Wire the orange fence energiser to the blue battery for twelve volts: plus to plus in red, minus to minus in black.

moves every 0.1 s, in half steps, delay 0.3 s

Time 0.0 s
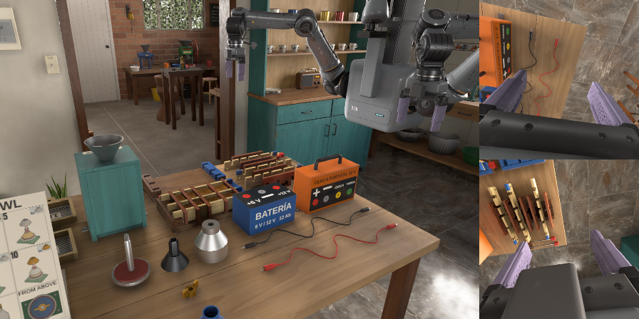C523 R499561626500600501448500586094e574502639 L634571483500600500551500414094e706502507

hold
B500500496
B499500487
B498499474
B496498462
B495498451
B495498442
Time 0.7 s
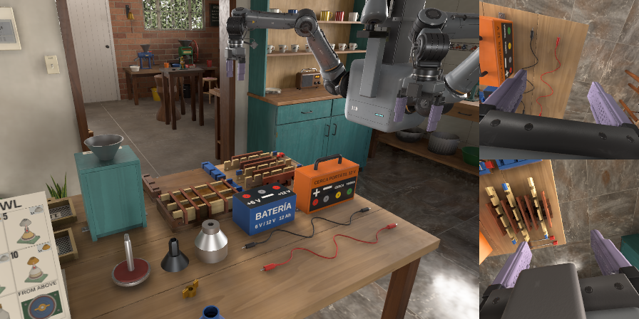C523 R500561630500600501451500587094e575502641 L631571484500600500549500413094e704502506

B495498434
B494498429
B493498426
B493498426
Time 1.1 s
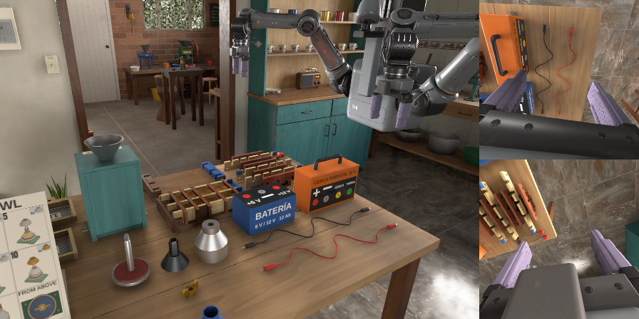C523 R506561658500600500465500594094e581502655 L612571493500600500534500406094e690502503

B494498428
B494498432
B495498438
B495498446
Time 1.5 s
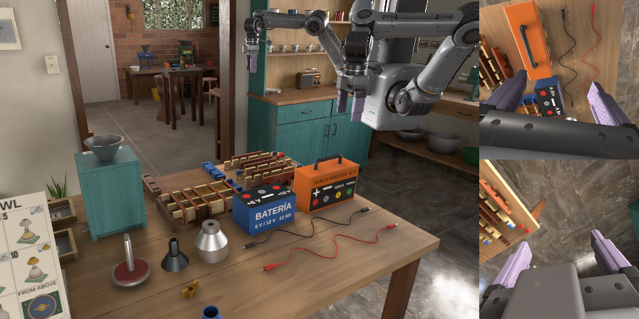C523 R522561694500600500487500599094e594502674 L588571510500600500512500401094e666502502

B496499456
B497499468
B499499481
hold
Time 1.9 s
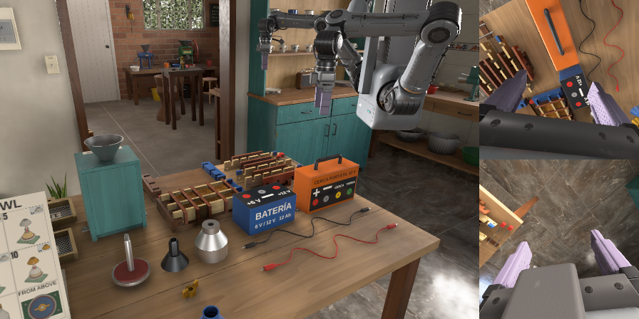C523 R540561721500600500506500600094e609502688 L572571527500600500494500400094e646502505

hold
hold
hold
hold
